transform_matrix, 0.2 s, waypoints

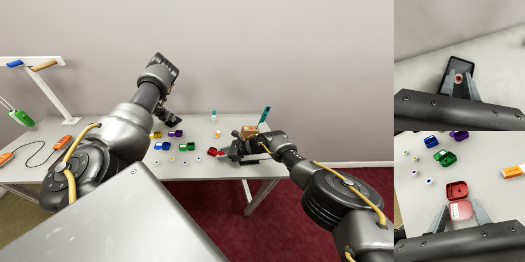R 517 270 15, -24 69 -68, 94 33 0, 51. L 520 680 38, 65 11 -75, 17 -98 0, 21. Camera 110 58 577, 54 51 -67, 69 -72 0
right matrix: -0.224 0.944 -0.243 0.517 0.641 0.330 0.693 0.270 0.734 -0.001 -0.679 0.015; gripper: 0.051
left matrix: 0.742 0.174 0.648 0.520 0.133 -0.985 0.112 0.680 0.657 0.003 -0.754 0.038; gripper: 0.021

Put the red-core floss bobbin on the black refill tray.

right matrix: -0.224 0.944 -0.243 0.517 0.642 0.330 0.692 0.270 0.733 -0.001 -0.680 0.014; gripper: 0.048
left matrix: 0.742 0.174 0.647 0.521 0.133 -0.985 0.112 0.679 0.657 0.003 -0.754 0.034; gripper: 0.019
